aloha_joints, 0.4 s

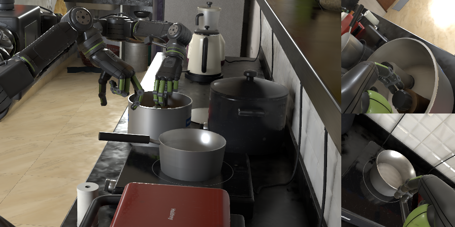R joints 56 75 -29 132 -111 98 -124, 396 -324 227, 0 0 -100, 98 -19 0, 63, tips 15 8 124, 23 86 126, 6 86 125, -10 40 66, -21 39 59. L joints 85 29 -82 74 117 -78 -65, 504 68 126, 1 1 -100, 31 95 1, 41, tips 15 -18 124, 24 -75 125, 6 -75 126, -10 -40 66, -22 -39 60. Torso joints 388. Base. Camera 514 -1697 635, 1 95 -30, 100 0 4
[1.485, 0.500, -1.431, 1.296, 2.039, -1.357, -1.141, 0.43, 0.015, -0.018, 0.124, 0.024, -0.075, 0.125, 0.006, -0.075, 0.126, -0.010, -0.040, 0.066, -0.022, -0.039, 0.060, 0.983, 1.313, -0.512, 2.312, -1.937, 1.706, -2.158, 0.66, 0.015, 0.008, 0.124, 0.023, 0.086, 0.126, 0.006, 0.086, 0.125, -0.010, 0.040, 0.066, -0.021, 0.039, 0.059, 0.388, 0.000, 0.000, 0.000]

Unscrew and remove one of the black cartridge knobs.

[1.501, 0.319, -1.436, 1.021, 2.088, -1.677, -1.619, 0.43, 0.015, -0.018, 0.124, 0.024, -0.074, 0.125, 0.006, -0.075, 0.126, -0.010, -0.041, 0.065, -0.022, -0.039, 0.059, 0.979, 1.314, -0.513, 2.316, -1.939, 1.703, -2.154, 0.66, 0.015, 0.007, 0.124, 0.023, 0.086, 0.126, 0.006, 0.087, 0.125, -0.010, 0.040, 0.067, -0.021, 0.039, 0.059, 0.389, 0.000, 0.000, 0.000]
